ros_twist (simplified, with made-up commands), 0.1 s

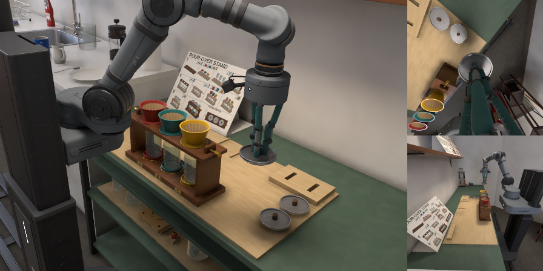R 293 -468 1064, 1 -1 -100, -17 -99 0, 15. Base. Camera -359 -934 1500, 62 63 -46, 73 -68 5

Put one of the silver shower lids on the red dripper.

twist: {linear: {x: 0.011, y: 0.221, z: 0.077}, angular: {x: 0.00, y: 0.00, z: 0.00}}
gripper: {position: 0.009}
cmd_vel: {linear: {x: 0.000, y: 0.000}, angular: {z: 0.00}}
